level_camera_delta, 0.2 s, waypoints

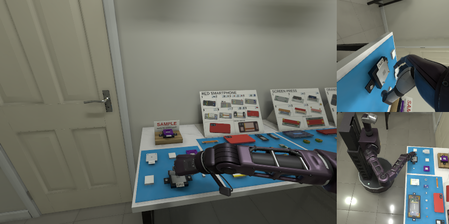R 46 366 344, -8 76 64, -99 0 -12, 44, tips 13 1 100, 13 78 101, 5 37 62, -8 34 55, -18 33 50. Base. Camera 407, 0 35 94, 100 0 0

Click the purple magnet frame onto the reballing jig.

R524497542500499500499t500500500i500500500m500500499r500500499l500500499 B500500500
